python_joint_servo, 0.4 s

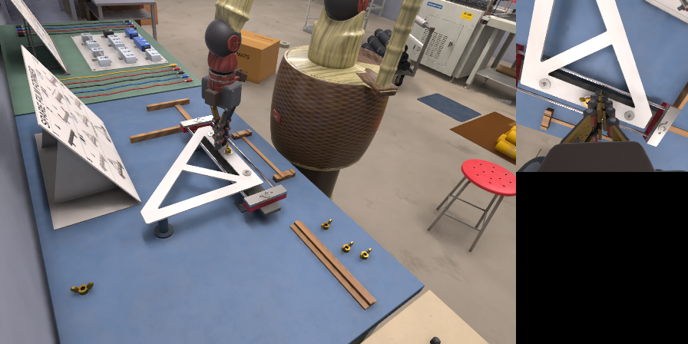R joints -20 12 44 101 1 22 -16, 460 159 93, 0 1 -100, 58 -82 -1, 0. Torso joints 318. Base. Camera 702 879 605, -36 -69 -63, -92 38 11
arm.servo_j([-0.349, 0.203, 0.775, 1.769, 0.021, 0.390, -0.287])
arm.gripper.move(0.000)
torso.move(0.318)
base.move(0.000, 0.000, 0.000)

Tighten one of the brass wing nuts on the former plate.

arm.servo_j([-0.364, 0.110, 0.789, 1.873, 0.004, 0.368, -0.257])
arm.gripper.move(0.026)
